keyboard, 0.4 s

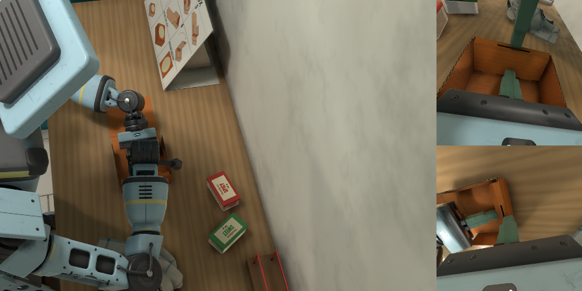R -105 1437 796, -5 98 19, 26 19 -95, 0. L -118 1482 849, 20 50 -84, -97 1 -23, 0. Base. Camera 2281, 6 84 54, 100 -7 0

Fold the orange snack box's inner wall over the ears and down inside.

R> f2 w2 i2 j1 L> d2 f1 s5
